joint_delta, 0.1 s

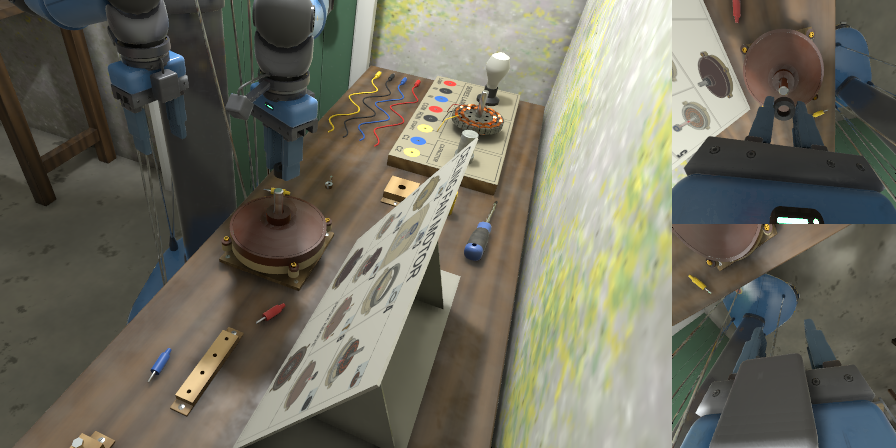R joints -26 -17 127 0 -110 -4, 298 -110 989, 0 0 -100, 50 -87 0, 55. L joints -26 1 106 0 -107 137, 403 55 972, 0 0 -100, -93 -36 0, 28. Torso joints 832. Base. Camera 997 -141 1395, -68 34 -65, 39 92 8

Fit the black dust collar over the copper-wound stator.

R499500500500500501500 L494514471504515486472 B500500500
